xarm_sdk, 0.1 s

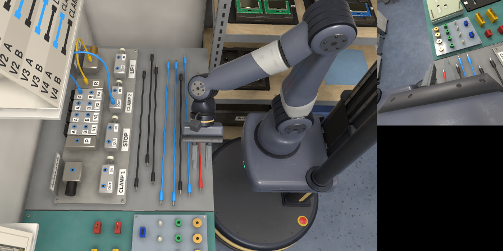R 342 171 154, 0 73 -68, 100 0 0, 23. Base. Camera 415 545 1073, -4 -48 -88, -100 1 4
arm.set_servo_cartesian([342.1, 170.9, 154.2, 179.6, -46.9, 90.2])
arm.set_gripper_position(181)
base.move(0.0, 0.0, 0.0)

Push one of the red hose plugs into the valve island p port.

arm.set_servo_cartesian([341.9, 170.9, 154.3, 179.8, -46.9, 90.1])
base.move(-12.5, 0.0, 0.0)
